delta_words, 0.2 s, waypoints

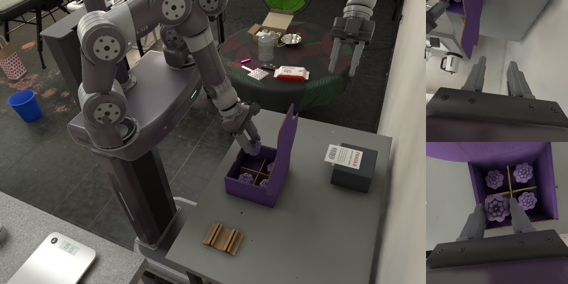R 47 738 726, 40 89 -19, -44 1 -90, 45. L 282 502 737, -32 71 -63, 90 1 -44, 40. Base. Camera 868, -7 70 71, 100 10 0

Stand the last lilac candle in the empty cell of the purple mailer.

R right 1 down 24 ccw 1 close 2 L right 0 tipaway 0 B500500500
